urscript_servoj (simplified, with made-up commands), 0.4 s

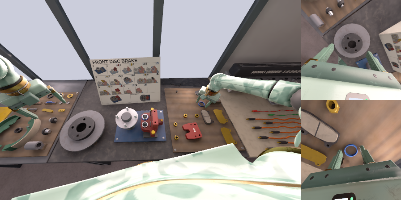R joints 61 65 -86 84 100 -74 -88, 426 -448 18, -1 1 -100, 78 63 0, 54. L joints 118 66 -122 107 124 -93 100, 431 367 224, -1 0 -100, 57 -82 0, 100. Torso joints 396. Base. Head -12 54. Camera 119 -15 595, 57 -12 -81, -21 -98 0
right: servoj([1.0681, 1.1413, -1.4984, 1.4648, 1.7373, -1.2915, -1.5322])
right: rq_move(129)
left: servoj([2.0512, 1.1522, -2.1245, 1.8696, 2.1580, -1.6182, 1.7467])
left: rq_move(23)
set_torso([0.396])
set_base([0.000, 0.000, 0.0000])
set_head([-0.2085, 0.9434])

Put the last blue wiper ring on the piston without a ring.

right: servoj([1.0625, 1.1380, -1.4966, 1.4545, 1.7376, -1.2814, -1.5438])
set_base([0.000, 0.000, -0.0002])
